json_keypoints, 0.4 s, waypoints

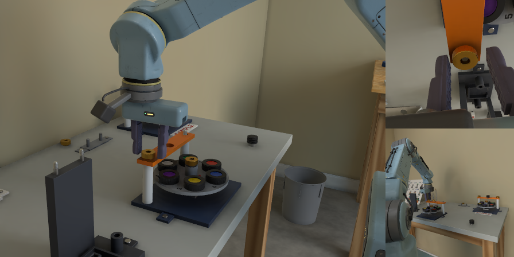R 568 323 112, 1 0 -100, -99 -12 -1, 34. Base. Camera 224 867 367, 39 -86 -32, -90 -43 5
{"arm": {"points": [566.9, 323.7, 231.9, 594.9, 326.6, 112.1, 540.8, 320.2, 111.7]}, "base": [0.0, 0.0, 0.000]}

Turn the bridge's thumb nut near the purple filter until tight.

{"arm": {"points": [560.5, 334.9, 231.2, 575.2, 358.1, 111.3, 547.4, 311.3, 111.2]}, "base": [-0.1, 0.0, 0.000]}
